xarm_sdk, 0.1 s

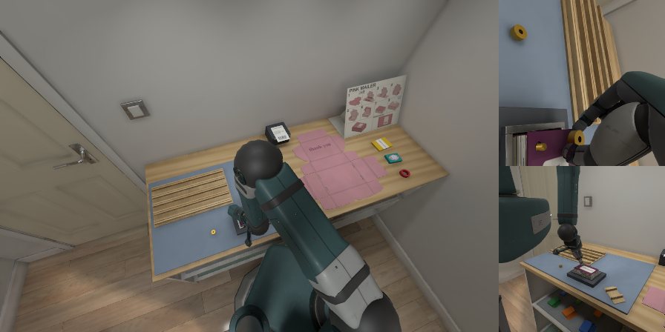R 259 378 71, 36 0 -93, 4 100 2, 5, tips 14 34 123, 17 64 125, 7 44 69. Base. Head 26 57. Camera 2 204 955, 49 24 -84, 44 -90 0
arm.set_servo_cartesian([259.3, 378.4, 71.4, 178.8, 21.1, 177.3])
arm.set_gripper_position(42)
arm.move_thumb(13.8, 33.9, 123.3)
arm.move_index(16.5, 63.6, 125.1)
arm.move_middle(6.7, 43.6, 69.2)
base.move(0.0, 0.0, 0.0)
head.move(26.1, 57.3)

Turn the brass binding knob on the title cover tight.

arm.set_servo_cartesian([261.0, 378.0, 71.6, 179.4, 4.7, 156.5])
arm.set_gripper_position(0)
arm.move_thumb(16.8, 40.8, 121.3)
arm.move_index(16.5, 55.6, 122.1)
arm.move_middle(6.7, 43.7, 66.2)
head.move(26.0, 57.3)
